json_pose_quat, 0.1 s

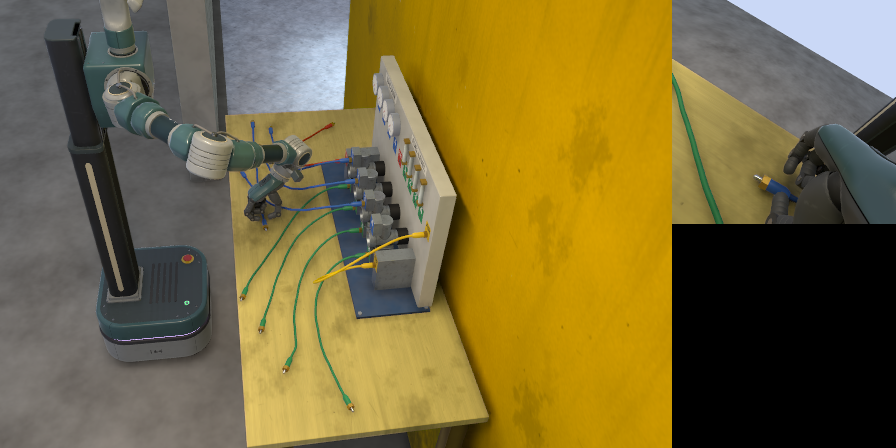R 407 -323 17, 3 -23 -97, -99 -12 0, 11, tips 18 29 106, 18 65 108, 7 44 74, -10 41 66, -22 39 60. Base. Camera 345 -1707 1295, 14 72 -68, 99 -15 5
{"arm": {"position": [0.407, -0.323, 0.017], "rotation": [0.079, 0.743, -0.659, 0.087], "gripper": 0.011, "thumb": [0.018, 0.029, 0.106], "index": [0.018, 0.065, 0.108], "middle": [0.007, 0.044, 0.074], "ring": [-0.010, 0.041, 0.066], "little": [-0.022, 0.039, 0.060]}, "base": [0.000, 0.000, 0.000]}

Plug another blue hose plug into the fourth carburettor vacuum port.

{"arm": {"position": [0.409, -0.324, 0.003], "rotation": [0.078, 0.744, -0.658, 0.089], "thumb": [0.018, 0.028, 0.106], "little": [-0.021, 0.039, 0.060]}}
